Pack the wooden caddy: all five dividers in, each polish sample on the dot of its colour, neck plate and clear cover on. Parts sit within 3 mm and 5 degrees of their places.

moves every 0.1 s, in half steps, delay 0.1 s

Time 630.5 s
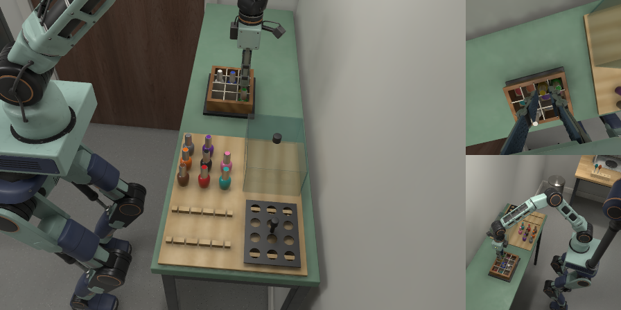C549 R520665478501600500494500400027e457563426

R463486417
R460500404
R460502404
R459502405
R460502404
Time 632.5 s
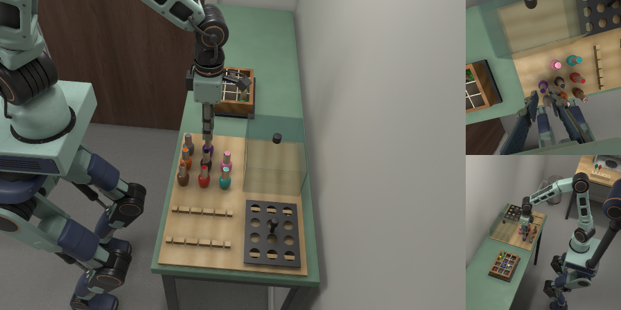C549 R495665420500600500495500400027e426544406

R500530500
R499522502
R500514500
hold
hold
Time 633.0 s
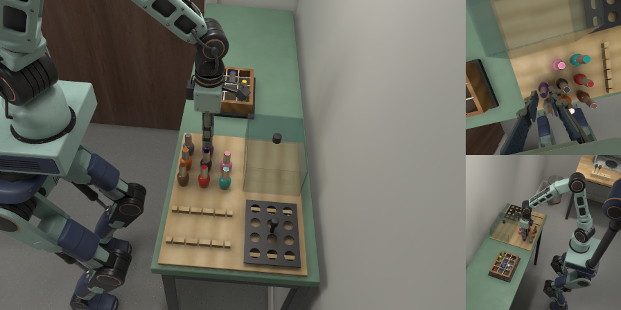C549 R495672421500600500495500400027e430546405

R500500500500500500473
hold
hold
hold
hold
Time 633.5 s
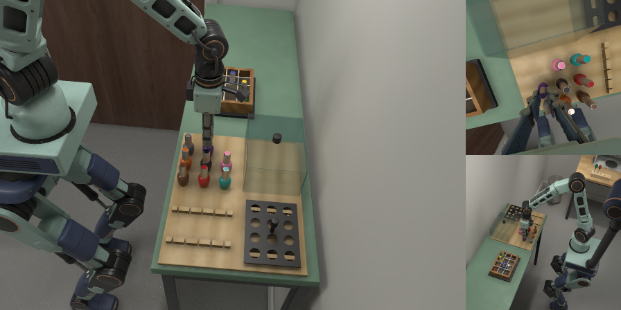C549 R495672420500600500495500400017e430546405

hold
hold
hold
R500482500
R501464503
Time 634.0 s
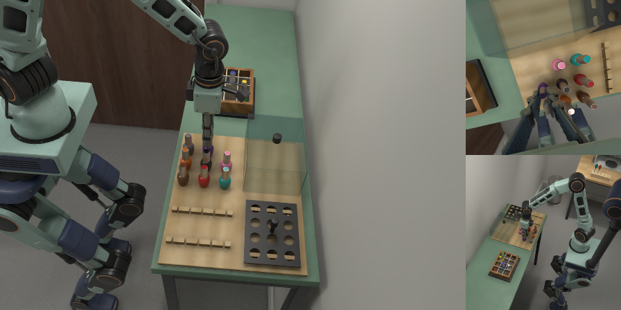C549 R495672420500600500495500400016e430546405

R505448519
R510440541
R518442564
R521450578
R525460587
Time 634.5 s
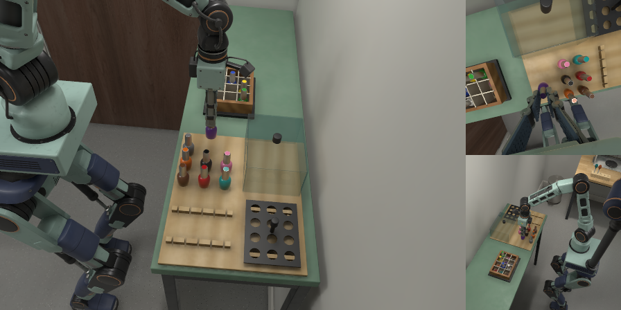C549 R497659429500600500495500400016e425543409

R525468592500502500500
R525476594e538516514
R524480596
R524486596
R524490596
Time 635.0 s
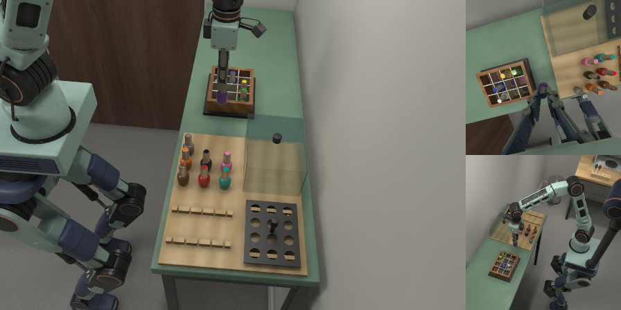C549 R504650454500600499494499400016e434547414

R525494592
R522498583
R518508564
R512514542
R506514522503500499500
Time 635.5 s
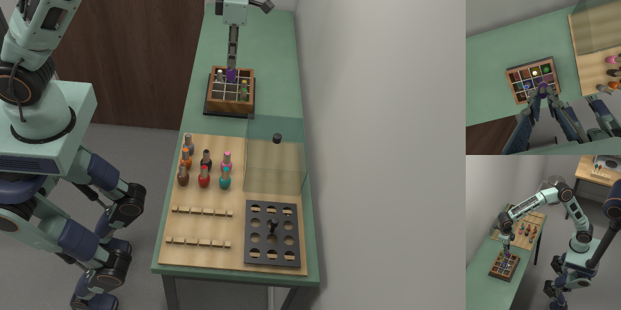C549 R510649477500600499495499400016e446554424

R500510507
hold
R501500498
hold
hold
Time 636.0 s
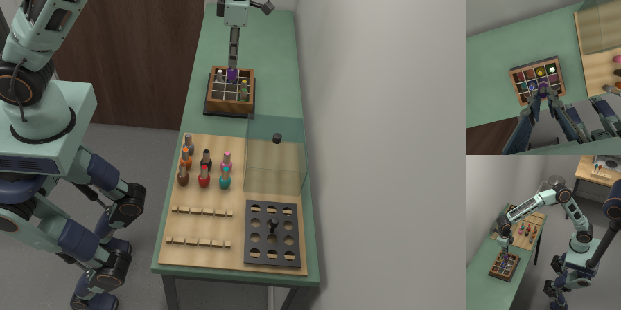C549 R511651479500600500495500400016e447555425

R500514500
R501528503
R501540503
R502544501
R501540498
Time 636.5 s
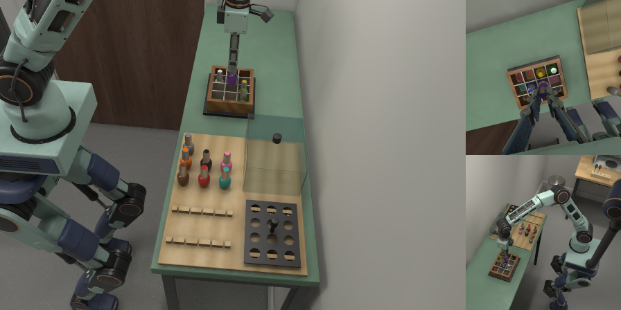C549 R511658480500600500495500400016e449556425

R500532500e514510497
R498534499
R500540500
R500538500
R500528500
